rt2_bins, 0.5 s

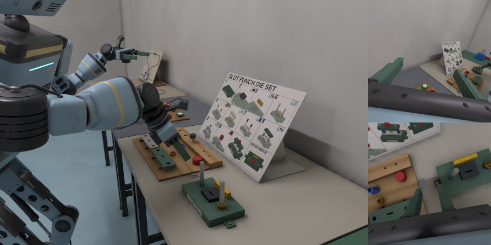R 614 -192 902, 51 12 -85, 24 -97 0, 33. L 421 552 1109, 89 -44 -7, -44 -90 -4, 110. Camera 596 -922 1260, 3 94 -34, 100 -4 -2

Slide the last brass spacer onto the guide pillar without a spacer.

0 109 219 113 127 129 164 178 128 128 128 128 128 128 0
